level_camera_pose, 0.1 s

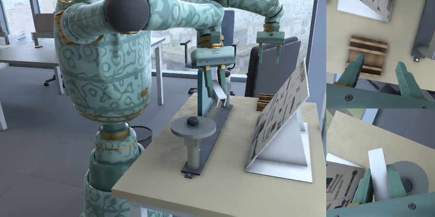R 133 290 801, 7 92 -39, -97 -3 -23, 23. L 434 337 1302, -9 97 -22, -93 0 37, 56. Base. Camera 559, -2 38 92, 100 4 0
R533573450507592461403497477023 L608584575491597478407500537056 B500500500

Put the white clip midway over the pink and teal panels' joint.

R535567456519592465413500451000
